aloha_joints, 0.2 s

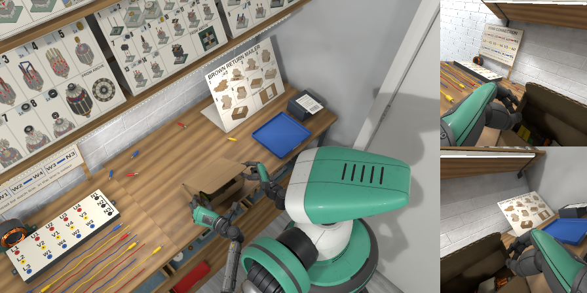R joints 20 45 -61 130 -47 -81 144, 461 -111 106, 81 37 -45, 52 -81 28, 4, tips 17 37 125, 25 61 127, 6 52 124, -10 43 56, -22 42 51. L joints 6 36 -43 127 -48 -62 133, 479 101 98, 76 -45 -46, -61 -74 -28, 7, tips 17 -36 125, 25 -63 127, 6 -52 124, -10 -42 56, -22 -42 51. Torso joints 236. Base. Camera -110 576 1410, 44 -43 -79, -69 -73 1
[0.101, 0.636, -0.759, 2.225, -0.834, -1.080, 2.318, 0.07, 0.017, -0.036, 0.125, 0.025, -0.063, 0.127, 0.006, -0.052, 0.124, -0.010, -0.042, 0.056, -0.022, -0.042, 0.051, 0.355, 0.777, -1.073, 2.269, -0.818, -1.412, 2.514, 0.04, 0.017, 0.037, 0.125, 0.025, 0.061, 0.127, 0.006, 0.052, 0.124, -0.010, 0.043, 0.056, -0.022, 0.042, 0.051, 0.236, 0.000, 0.000, 0.000]

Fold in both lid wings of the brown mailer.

[0.104, 0.638, -0.760, 2.221, -0.828, -1.077, 2.312, 0.14, 0.017, -0.030, 0.125, 0.025, -0.067, 0.126, 0.006, -0.059, 0.124, -0.010, -0.043, 0.057, -0.022, -0.041, 0.052, 0.358, 0.775, -1.075, 2.265, -0.812, -1.409, 2.506, 0.11, 0.017, 0.032, 0.125, 0.024, 0.065, 0.127, 0.006, 0.059, 0.125, -0.010, 0.042, 0.057, -0.021, 0.041, 0.052, 0.236, 0.000, 0.000, -0.001]
